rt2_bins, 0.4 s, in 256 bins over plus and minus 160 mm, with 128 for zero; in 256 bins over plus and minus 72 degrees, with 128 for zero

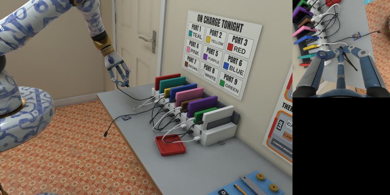R 552 77 942, 33 -48 -81, -54 61 -58, 4, tips 0 -4 144, 12 6 146, -11 4 145. Base. Camera 198 -784 1367, 42 77 -47, 89 -46 4

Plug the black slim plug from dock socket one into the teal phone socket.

0 129 128 128 127 128 130 255 128 127 128 128 128 128 128 128 128 128 128 128
